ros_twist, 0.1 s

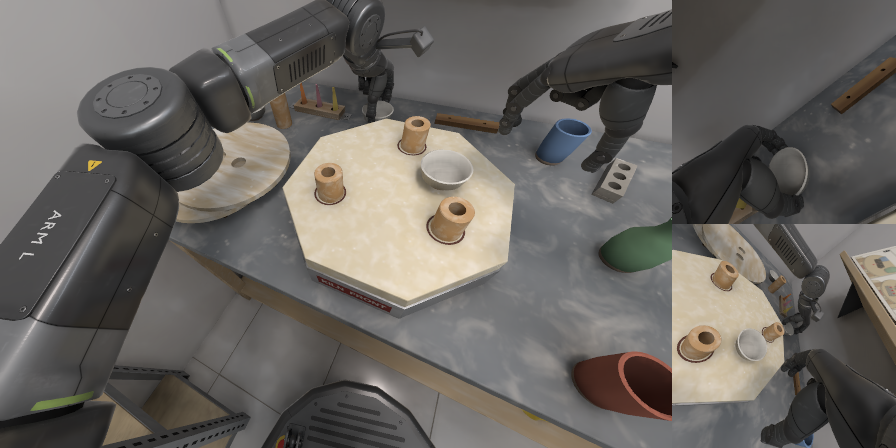R 536 -178 159, 18 -18 -97, 70 71 0, 81, tips 15 -2 124, 24 95 126, 7 95 126, -10 40 66, -21 39 60. L 785 37 37, 0 0 -100, -97 26 0, 60, tips 15 -8 125, 23 -83 126, 6 -84 126, -10 -40 60, -21 -40 54. Base. Camera 253 16 357, 54 16 -83, 18 -98 -7

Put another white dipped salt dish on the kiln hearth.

right_twist: {linear: {x: 0.000, y: 0.000, z: 0.000}, angular: {x: 0.00, y: 0.00, z: 0.00}}
right_gripper: {position: 0.081}
right_thumb: {thumb_x: 0.000, thumb_y: 0.000, thumb_z: 0.000}
right_index: {index_x: 0.000, index_y: 0.000, index_z: 0.000}
right_middle: {middle_x: 0.000, middle_y: 0.000, middle_z: 0.000}
right_ring: {ring_x: 0.000, ring_y: 0.000, ring_z: 0.000}
right_little: {little_x: 0.000, little_y: 0.000, little_z: 0.000}
left_twist: {linear: {x: -0.078, y: 0.049, z: 0.142}, angular: {x: 0.00, y: 0.00, z: 0.00}}
left_gripper: {position: 0.046}
left_thumb: {thumb_x: 0.000, thumb_y: 0.000, thumb_z: 0.000}
left_index: {index_x: 0.000, index_y: 0.000, index_z: 0.000}
left_middle: {middle_x: 0.000, middle_y: 0.000, middle_z: 0.000}
left_ring: {ring_x: 0.000, ring_y: 0.000, ring_z: 0.000}
left_little: {little_x: -0.002, little_y: -0.007, little_z: -0.010}
cmd_vel: {linear: {x: 0.000, y: 0.000}, angular: {z: 0.00}}
